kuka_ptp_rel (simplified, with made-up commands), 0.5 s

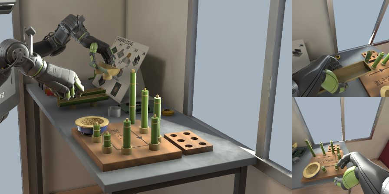R joints 37 74 3 121 103 -79 52, 383 -256 246, -4 64 -77, 100 6 0, 34, tips 15 22 125, 24 71 126, 6 71 126, -10 40 66, -21 39 59. L joints 93 77 -58 134 78 -84 97, 413 243 231, 25 -47 -84, -87 -49 1, 45, tips 15 -16 124, 21 -76 125, 4 -75 125, -12 -73 122, -28 -75 109. Torso joints 251. Base. Camera 699 -1471 582, -6 96 -27, 100 7 2

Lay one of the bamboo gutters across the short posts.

R: PTP_REL {A1 -0.37, A2 0.00, A3 0.24, A4 0.08, A5 -0.04, A6 0.09, A7 -0.05}
L: PTP_REL {A1 1.31, A2 -25.44, A3 -7.25, A4 0.00, A5 -12.44, A6 -10.85, A7 20.35}
L: GRIP(29.9)
